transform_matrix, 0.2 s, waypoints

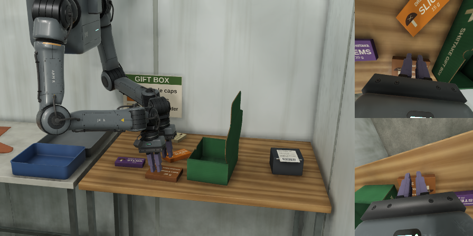R 349 -123 63, 17 -5 -98, -97 17 -17, 15. L 375 17 63, 17 0 -99, 97 -17 17, 15. Base. Camera 588 -1570 766, -10 94 -32, 99 11 1
right matrix: -0.173 -0.971 0.168 0.349 -0.985 0.167 -0.053 -0.123 0.023 -0.174 -0.984 0.063; gripper: 0.015
left matrix: 0.165 0.971 0.171 0.375 0.986 -0.167 -0.001 0.017 0.028 0.169 -0.985 0.063; gripper: 0.015
base: 0.000 0.000 0.000

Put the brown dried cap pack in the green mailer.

right matrix: -0.173 -0.970 0.169 0.354 -0.985 0.166 -0.053 -0.123 0.024 -0.176 -0.984 0.041
left matrix: 0.164 0.971 0.173 0.380 0.986 -0.166 -0.001 0.017 0.027 0.170 -0.985 0.045
